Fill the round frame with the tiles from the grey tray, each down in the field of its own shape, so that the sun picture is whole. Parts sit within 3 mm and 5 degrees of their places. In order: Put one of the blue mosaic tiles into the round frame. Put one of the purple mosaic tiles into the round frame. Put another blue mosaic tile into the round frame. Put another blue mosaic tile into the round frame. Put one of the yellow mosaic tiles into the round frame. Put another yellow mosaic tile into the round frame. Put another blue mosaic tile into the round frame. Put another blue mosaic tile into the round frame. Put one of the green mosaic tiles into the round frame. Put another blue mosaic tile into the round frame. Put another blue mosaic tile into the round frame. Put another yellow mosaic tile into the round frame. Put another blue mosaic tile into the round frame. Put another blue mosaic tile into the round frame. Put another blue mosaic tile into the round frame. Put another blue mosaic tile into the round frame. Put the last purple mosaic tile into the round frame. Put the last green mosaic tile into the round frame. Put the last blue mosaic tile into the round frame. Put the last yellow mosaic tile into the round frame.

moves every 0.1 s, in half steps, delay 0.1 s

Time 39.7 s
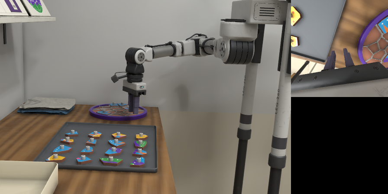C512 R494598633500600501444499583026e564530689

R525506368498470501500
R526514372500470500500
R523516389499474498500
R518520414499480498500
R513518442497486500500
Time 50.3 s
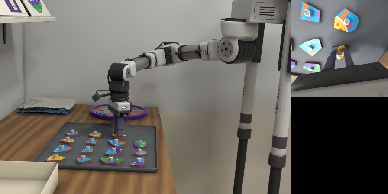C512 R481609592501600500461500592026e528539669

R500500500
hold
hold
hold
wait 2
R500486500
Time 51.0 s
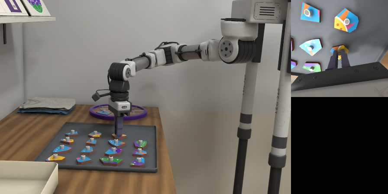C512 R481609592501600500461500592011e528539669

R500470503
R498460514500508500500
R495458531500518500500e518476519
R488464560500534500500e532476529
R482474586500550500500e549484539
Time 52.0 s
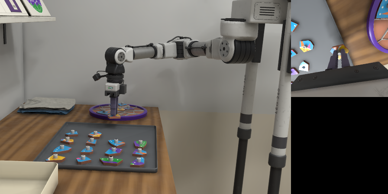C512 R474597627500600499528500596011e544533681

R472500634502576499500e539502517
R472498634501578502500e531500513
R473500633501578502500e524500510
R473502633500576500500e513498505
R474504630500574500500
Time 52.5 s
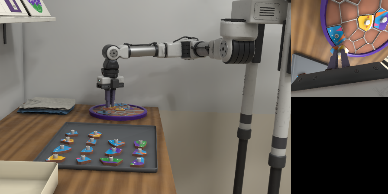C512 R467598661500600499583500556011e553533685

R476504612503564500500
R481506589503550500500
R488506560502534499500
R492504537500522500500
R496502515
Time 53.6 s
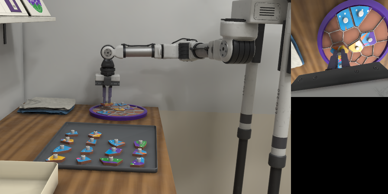C512 R462601686501600500599499511011e551535684

R500524500
R500518500
R500514500
R500508500
R500506500
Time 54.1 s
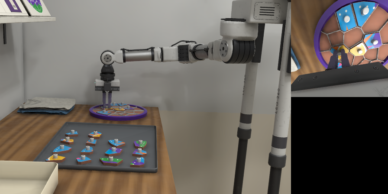C512 R461606686501600500599499511011e551538684

hold
hold
R500502500500500500515
hold
hold
hold
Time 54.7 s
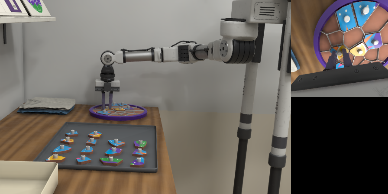C512 R462606686500600500599500511026e551538684

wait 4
R500486500
R499474498
R499468488500496500500
R501472470500492500500
R499476440500482500500e498488501
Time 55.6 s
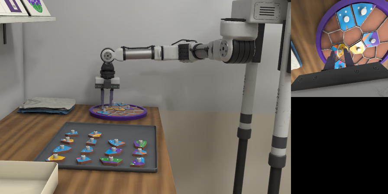C512 R461602684500600500599500513026e551536684

R498482413500474500500e492486499
R496488389500466500500e484492494
R497494373500460500500e476496490
R497498366500458500500e464502484
R497500366499458498500e459502480
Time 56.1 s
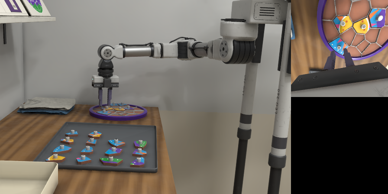C512 R461598662500600500594500535026e549534683

R498502367499460498500e454500476
R498502367500460500500
R498500367500460500500
R497500366500460500500e440504459
R497506366500458500500e434502451
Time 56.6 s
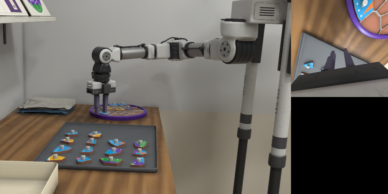C512 R460598628500600501575499566026e536535676

R497512370500460500500e436506447
R498518389499466498500e446512450
R499520411497474500500e454508454
R498518441498482501500e472508471
R499514464500488500500
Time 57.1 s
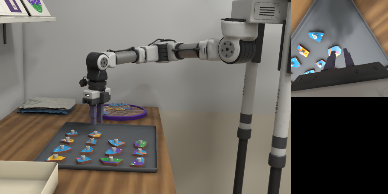C512 R460601598501600500550499587026e521536663

R500508483500494500500
hold
hold
hold
R498514501
R498528501
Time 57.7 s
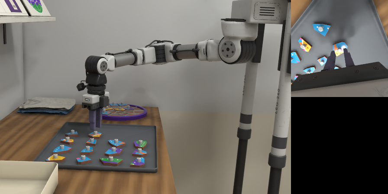C512 R460603593500600500545499589026e519537661

R500530503
R501522502
hold
R500504500
hold
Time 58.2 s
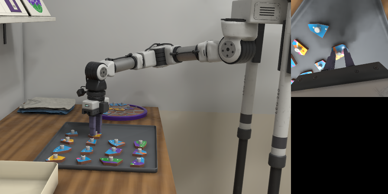C512 R460609593500600500545499589026e519540660

R500500500500500500474
hold
hold
hold
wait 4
R500486500
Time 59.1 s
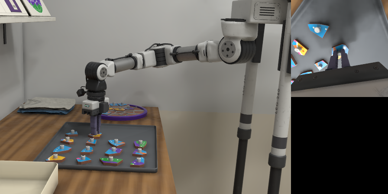C512 R460609593500600500545499589011e519540660

R500470503
R502458513500504500500
R505456528500508500500e515474521
R507462556500514500500e530474535
R509474584500522500500e545480547
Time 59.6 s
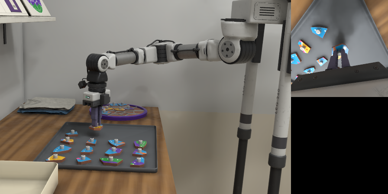C512 R460601597500600500548500588011e520537663

R514484607500528500500e564492558
R516492621500532500500e572498557
R516496628500534500500e574496553
R516500628499534498500e572496547
R516500628502534499500e566496539
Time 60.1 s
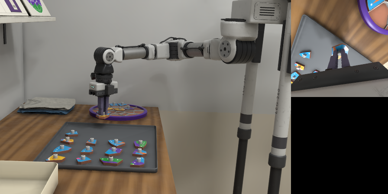C512 R464598626500600500570500572011e536534676

R516500628502534499500e562498533
R516500628500534500500e562496530
R516500628500534500500
R516500628500534500500
R516498628500534500500e543496516
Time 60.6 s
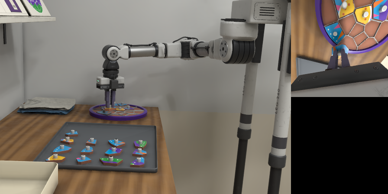C512 R468598658500600500588500548011e552534685

R516500628500534500500e538498513
R515502623502534499500e530500508
R514506607502530499500e518502505
R511508585502522499500e514500502
R508506558501514502500e507500503
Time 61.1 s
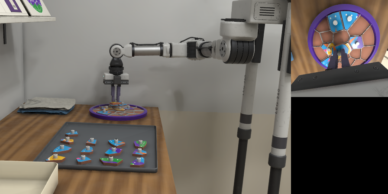C512 R472598689501600499598499521011e561534688

R505504535501510502500
R501502516
hold
hold
hold
R500514500
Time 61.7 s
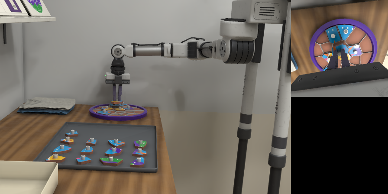C512 R472599695500600500599500515011e562534688

R500528500
R500532500
R500524500
R500518500
R500514500
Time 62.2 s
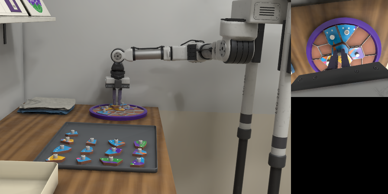C512 R472604695500600500599500515011e562537687

R500508500
R500504500
hold
hold
R500502500500500500515
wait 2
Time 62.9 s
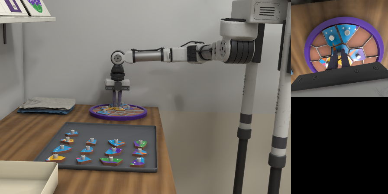C512 R472606695500600500599500515011e562538687

hold
hold
hold
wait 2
R500488500
R499474498
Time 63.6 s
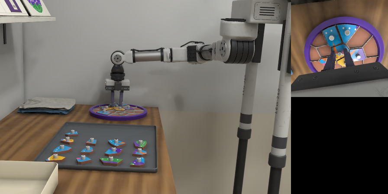C512 R472606695500600500599500515026e562538687

R496466488e500478503
R492470471e491478501
R480476443500498500500e483486497
R471482416e473494492
R465488393500498500500e459498487
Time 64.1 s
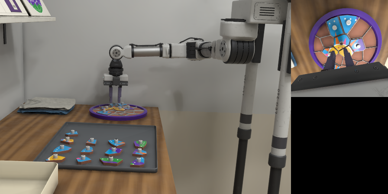C512 R470599687500600500599500516026e560534687

R460494379500498500500e449500482
R458498373500496500500e444502478
R457500372e437502473
R458500373499498498500e430504466
R457500372499498498500e425502459
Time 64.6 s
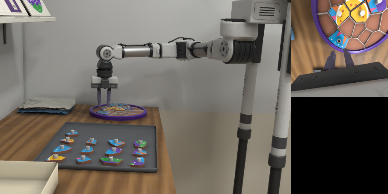C512 R459598656500600501598500518026e547534682

R458500373500496500500e428506455
R455500373e426502449
R458500373498498501500e423502442
R455500373498498501500e423500434
R458506373498496501500e426504429
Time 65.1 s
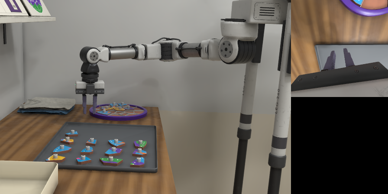C512 R448598624501600500598499520026e528535670

R458514376e429508423
R465518393500498500500
R472520415
R481518445
R488514465
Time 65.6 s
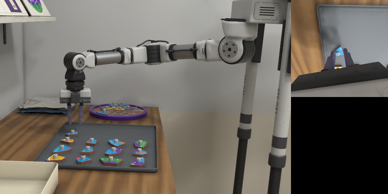C512 R439602597501600501598499522026e512537652

R494506485
R498502494
R500500500501498502500
hold
hold
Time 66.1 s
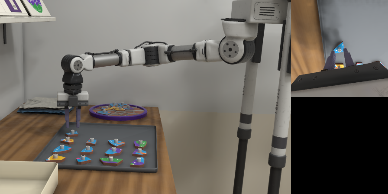C512 R438603594500600501597500523026e510538648

R501514502
R501528502
R501532502
R500522500
R500510500
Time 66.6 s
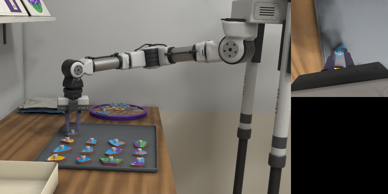C512 R438608594500600501597500523026e510540648

hold
hold
R500500500500500500474
hold
hold
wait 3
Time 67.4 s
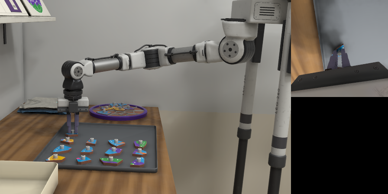C512 R438609594500600501597500523012e510541648

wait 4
R500486500e500486503
R500470503e499478506
R502458513e505476514
R506458530e512478524
R510462564499502498500
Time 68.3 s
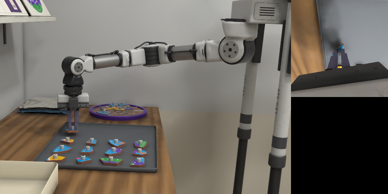C512 R439604595500600501597500523011e510538649

R517472591
R521484617500504500500e555494569
R523492630e561490570
R524496639500504500500e563490566
R525498641e563496559
